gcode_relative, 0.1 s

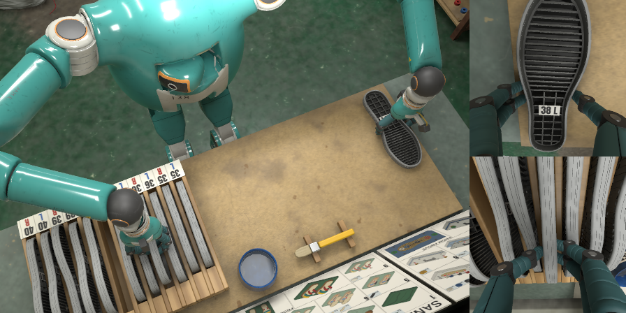R 487 -245 119, 17 -3 -99, 2 100 -3, 9, tips 0 -14 145, 12 12 146, -12 13 146. L 402 499 32, -1 -1 -100, -1 -100 1, 72, tips 0 46 145, 12 -45 147, -12 -41 147. Base. Camera 727 -110 1118, -35 13 -93, 38 92 -2

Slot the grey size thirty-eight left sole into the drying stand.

T1 G91 G1 X0.0 Y0.0 Z2.2 A0.0 B0.0 C0.0 S16.4
T1 M100 (thumb) 0.0 -3.5 0.1
T1 M100 (index) 0.0 3.1 0.1
T1 M100 (middle) 0.0 2.6 0.1
T2 G91 G1 X0.0 Y0.0 Z0.0 A0.0 B0.0 C0.0 S71.4
T2 M100 (thumb) 0.0 -6.1 0.0
T2 M100 (index) 0.0 4.8 0.0
